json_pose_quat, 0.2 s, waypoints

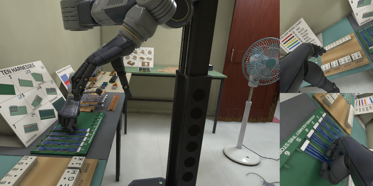R 437 41 2, 11 -2 -99, 18 98 0, 8, tips 18 30 107, 18 62 108, 7 44 66, -10 42 59, -21 41 53. L 302 381 274, 0 0 -100, -100 0 0, 96, tips 15 12 123, 21 -106 124, 4 -106 125, -13 -107 122, -28 -104 102. Base. Camera 308 833 411, -19 -94 -28, -98 19 4
{"right": {"position": [0.437, 0.041, 0.002], "rotation": [0.054, 0.091, 0.994, -0.004], "gripper": 0.008, "thumb": [0.018, 0.030, 0.107], "index": [0.018, 0.062, 0.108], "middle": [0.007, 0.044, 0.066], "ring": [-0.010, 0.042, 0.059], "little": [-0.021, 0.041, 0.053]}, "left": {"position": [0.302, 0.381, 0.274], "rotation": [0.001, 0.707, -0.707, -0.001], "gripper": 0.096, "thumb": [0.015, 0.012, 0.123], "index": [0.021, -0.106, 0.124], "middle": [0.004, -0.106, 0.125], "ring": [-0.013, -0.107, 0.122], "little": [-0.028, -0.104, 0.102]}, "base": [0.000, 0.000, 0.000]}

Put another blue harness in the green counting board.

{"right": {"position": [0.437, 0.042, 0.002], "gripper": 0.005, "thumb": [0.018, 0.032, 0.105], "index": [0.019, 0.059, 0.106], "middle": [0.007, 0.045, 0.066], "ring": [-0.010, 0.041, 0.060], "little": [-0.021, 0.040, 0.054]}}
